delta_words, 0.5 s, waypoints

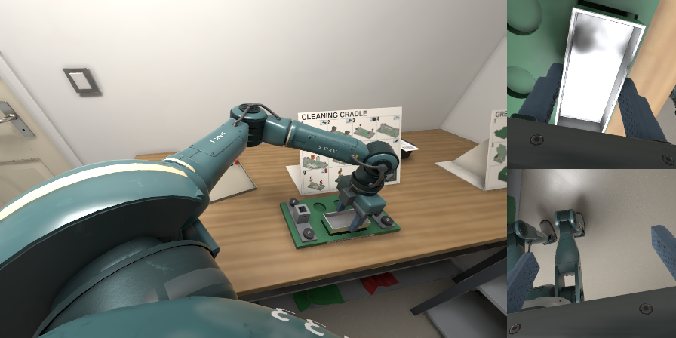R 435 145 -134, 0 100 0, 65 0 -76, 110. L 274 414 309, 0 100 -1, 18 -1 -98, 53. Base. Head 49 37. Camera 466, 0 60 80, 100 0 0

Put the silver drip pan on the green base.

R right 0 L down 4 near 2 tipnear 6 tipleft 3 close 8 B500500500
